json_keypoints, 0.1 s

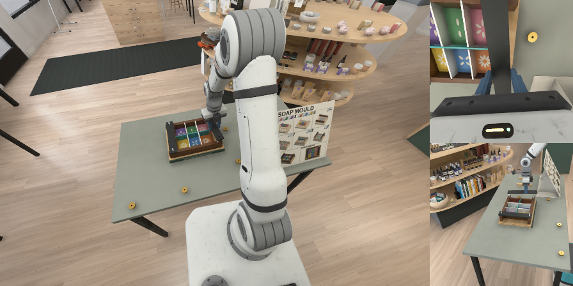R 552 39 948, 0 0 -100, 21 -98 0, 38. Base. Camera -3 137 1563, 59 -11 -80, -18 -98 0
{"arm": {"points": [552.0, 39.4, 1067.7, 545.6, 67.0, 947.6, 557.9, 10.7, 947.9]}, "base": [0.0, 0.0, 0.000]}

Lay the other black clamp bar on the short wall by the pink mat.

{"arm": {"points": [562.9, 36.4, 1060.5, 560.1, 59.8, 940.4, 565.0, 12.1, 940.6]}, "base": [-0.1, 0.0, 0.000]}
